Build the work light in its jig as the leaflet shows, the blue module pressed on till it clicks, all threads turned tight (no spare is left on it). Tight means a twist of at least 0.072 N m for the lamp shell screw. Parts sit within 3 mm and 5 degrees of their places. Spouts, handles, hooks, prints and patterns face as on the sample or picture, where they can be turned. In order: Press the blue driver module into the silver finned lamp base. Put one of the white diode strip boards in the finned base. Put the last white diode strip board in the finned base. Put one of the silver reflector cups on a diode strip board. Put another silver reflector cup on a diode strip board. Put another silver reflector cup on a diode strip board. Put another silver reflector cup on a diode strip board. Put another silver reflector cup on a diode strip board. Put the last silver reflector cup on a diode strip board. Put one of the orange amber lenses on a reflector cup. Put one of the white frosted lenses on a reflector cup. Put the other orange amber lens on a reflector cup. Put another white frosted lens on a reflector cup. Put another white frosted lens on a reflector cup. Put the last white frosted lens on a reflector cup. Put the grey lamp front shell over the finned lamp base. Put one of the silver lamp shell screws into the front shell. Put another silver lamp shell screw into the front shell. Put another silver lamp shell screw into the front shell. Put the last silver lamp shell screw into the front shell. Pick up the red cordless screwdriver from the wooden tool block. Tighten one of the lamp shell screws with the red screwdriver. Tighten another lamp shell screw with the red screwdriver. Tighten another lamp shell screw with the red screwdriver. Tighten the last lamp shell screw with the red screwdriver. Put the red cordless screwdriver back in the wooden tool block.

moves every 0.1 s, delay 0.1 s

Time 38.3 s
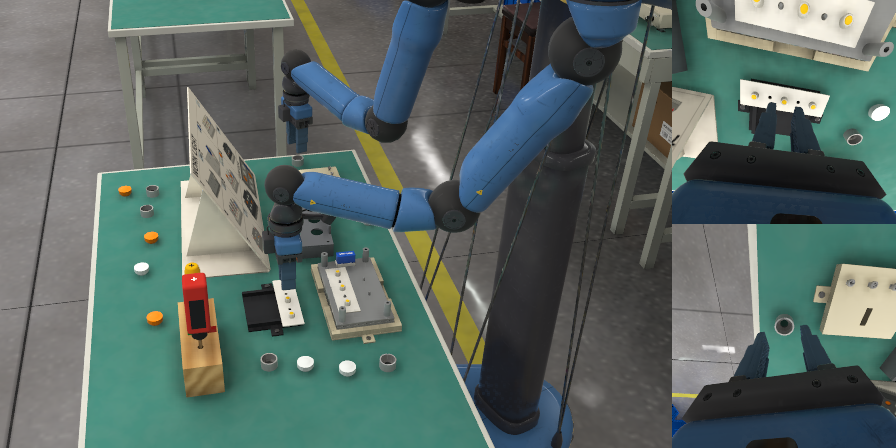C533 R474757736500600500545500411046e529709679 L475754585500600500520500402024e554700574

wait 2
R501504500 L500504500
R501509500 L500510500
R501518500501501500500 L500518500
R500524500 L501524500
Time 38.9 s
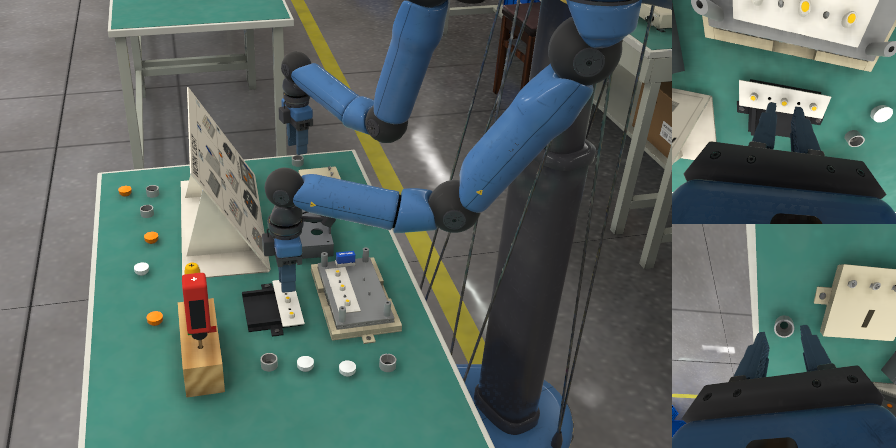C533 R474760736500600500545500411046e529709678 L475757585500600500520500402024e554700574

R500520500 L501521500
R500511500 L500513500
R500505500 L500505500500500500500
hold
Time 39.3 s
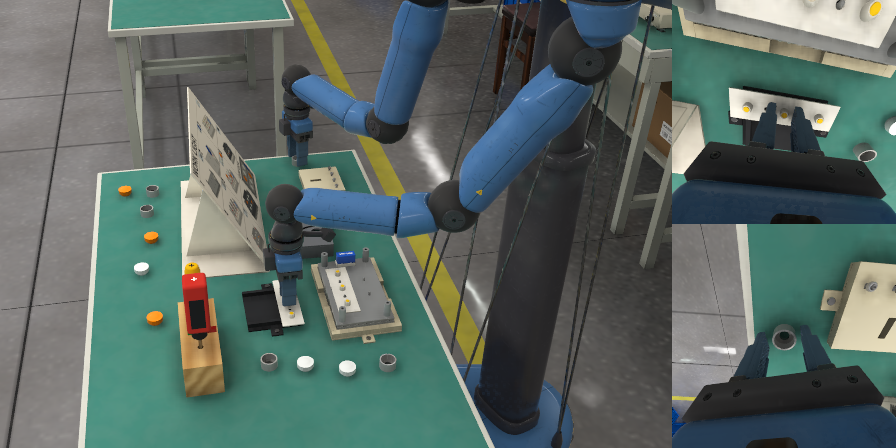C533 R474768736500600500544501410046e529709678 L475765585500600500520500402024e554700574

hold
R501499500500500500483 L500500500500500500484
hold
hold
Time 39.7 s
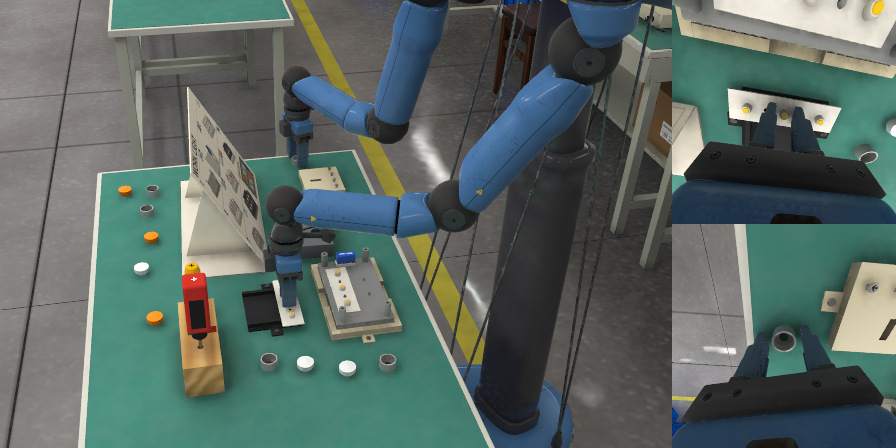C533 R475768736500600500544501410040e530709678 L475765585500600500520500402019e554700574

hold
hold
hold
R500499500500500500496 L500498500
R500494500 L500494500
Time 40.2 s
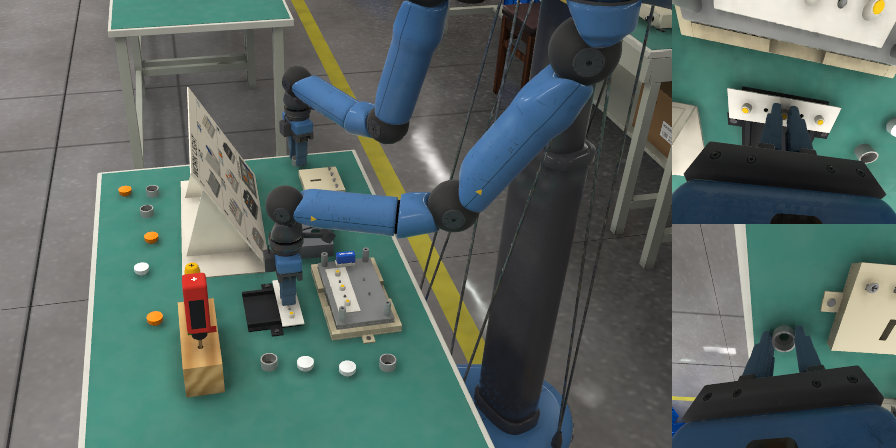C533 R475768736500600500544500410031e530709678 L475765585500600500520500402012e554700574

R500488500 L500489500
R500482498500499500500 L502484500
R500477494500498500500 L506481501
R501472482500496499500 L516479503
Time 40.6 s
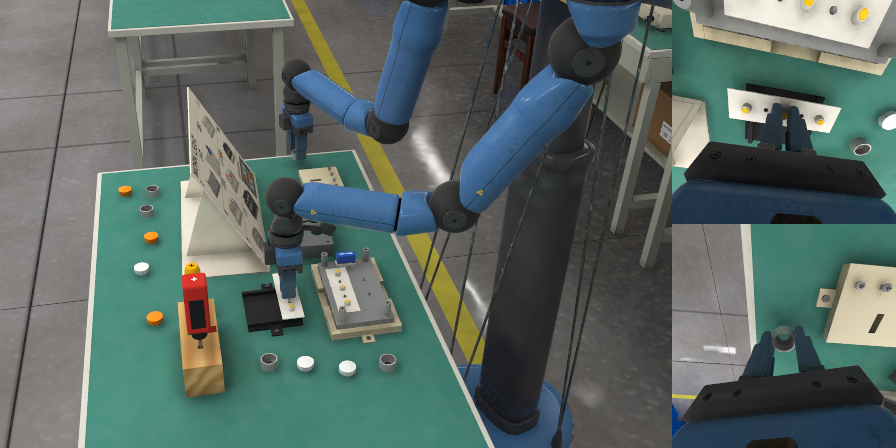C533 R474760735500600501546501411031e530709677 L476758585500600500520500402012e555700574

R501471470500495499500 L526478504
R501477460500494500500 L535482506
R502485454499493500500 L542487508
R502492452499493500500 L546493509
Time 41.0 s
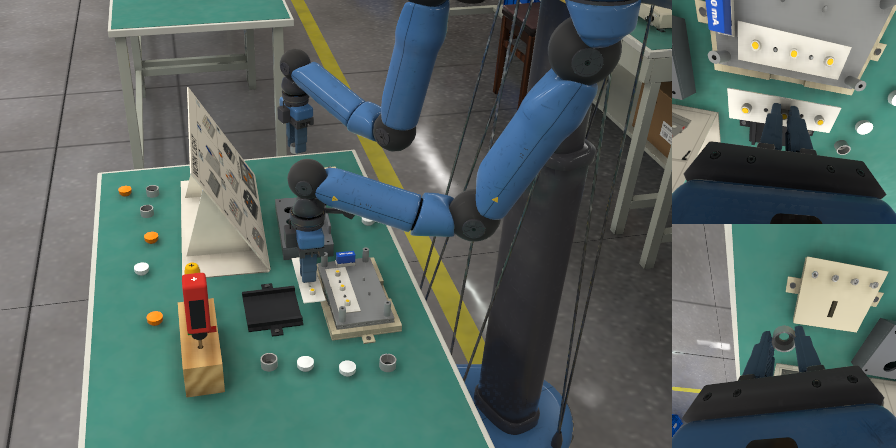C533 R475750719500600501554501416031e535711669 L491750588500600500520500402012e568706574

R501496451499493500500 L546497509
R501499449499493500500 L543499509
R501501448499493500500 L538500508
R501501447500493500500 L530500506
